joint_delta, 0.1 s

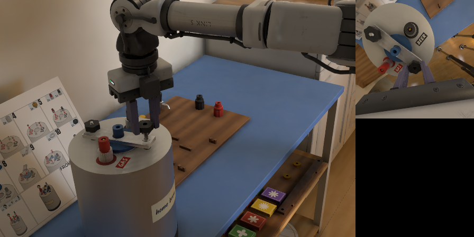R joints -97 110 87 104 70 88 -151, 597 329 314, 1 0 -100, -58 -81 0, 32. Torso joints 632. Base. Camera 215 1001 776, 36 -78 -51, -92 -39 -5

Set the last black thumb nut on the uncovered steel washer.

R501487492500509510609468 B500500500
